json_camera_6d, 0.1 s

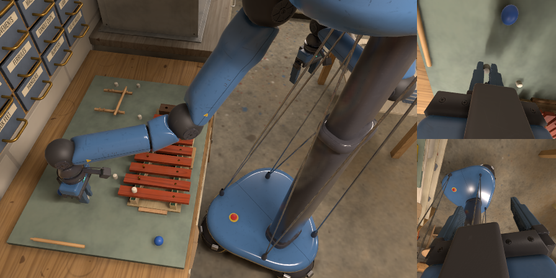R 376 -255 1238, -4 61 79, 83 -42 37, 94. L -374 174 941, -5 62 79, 13 -78 62, 15. Base. Camera 930, 4 -61 -79
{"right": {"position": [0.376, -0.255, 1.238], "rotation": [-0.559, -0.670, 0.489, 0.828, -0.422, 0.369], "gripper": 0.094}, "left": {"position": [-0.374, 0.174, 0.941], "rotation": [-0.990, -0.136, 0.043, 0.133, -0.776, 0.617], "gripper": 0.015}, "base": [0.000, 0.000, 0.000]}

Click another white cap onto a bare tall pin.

{"right": {"position": [0.377, -0.255, 1.238], "rotation": [-0.559, -0.670, 0.488, 0.828, -0.421, 0.370], "gripper": 0.094}, "left": {"position": [-0.327, 0.147, 0.937], "rotation": [-0.990, -0.134, 0.045, 0.133, -0.777, 0.615], "gripper": 0.000}, "base": [0.000, 0.000, 0.000]}
